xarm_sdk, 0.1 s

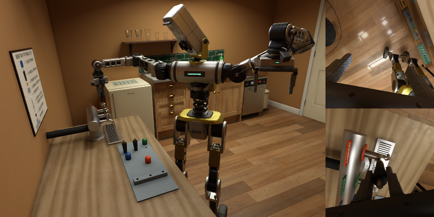R 118 -675 269, 0 0 -100, -97 25 0, 26. L 330 374 423, 0 0 -100, 0 -100 0, 110. Base. Camera 1198 308 641, -85 -40 -34, -41 91 -5
right.set_servo_cartesian([117.9, -675.2, 269.2, 179.9, 0.0, -104.8])
right.set_gripper_position(203)
left.set_servo_cartesian([330.4, 373.7, 422.8, 180.0, 0.0, 0.0])
left.set_gripper_position(850)
base.move(0.0, 0.0, 0.0)

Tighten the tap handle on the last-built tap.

right.set_servo_cartesian([118.8, -674.5, 269.3, 179.9, 0.0, -134.3])
right.set_gripper_position(1)
left.set_servo_cartesian([330.5, 373.6, 423.1, 180.0, 0.0, 0.0])
